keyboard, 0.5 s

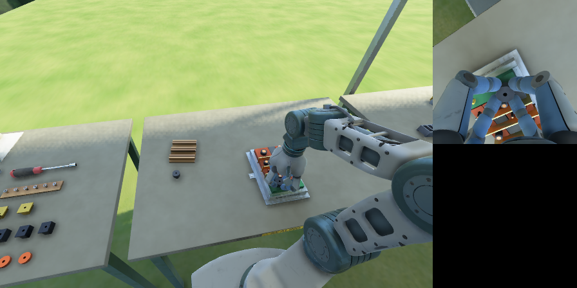R 219 570 377, 0 100 0, -44 0 90, 23, tips 0 -21 156, 21 0 157, 0 21 156, -21 0 157. Base. Camera 650, 0 71 70, 100 0 0

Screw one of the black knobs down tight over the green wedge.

> d1 w1 e58 x15
